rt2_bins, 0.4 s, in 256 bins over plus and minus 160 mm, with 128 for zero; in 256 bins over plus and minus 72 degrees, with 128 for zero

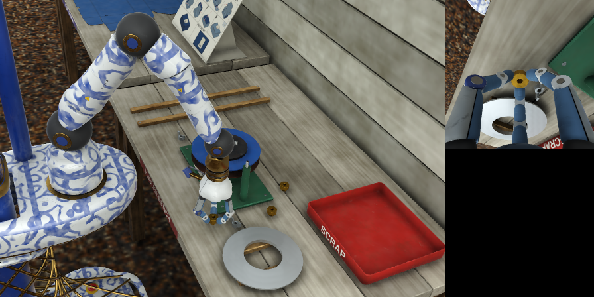R 382 -203 45, -1 0 -100, 100 9 -1, 22, tips 0 -19 146, 17 10 147, -16 10 146. Base. Camera -60 -1129 1063, 35 71 -61, 91 -40 6

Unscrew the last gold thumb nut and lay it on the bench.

0 127 129 112 128 128 120 242 128 127 129 129 129 129 126 129 129 128 128 128
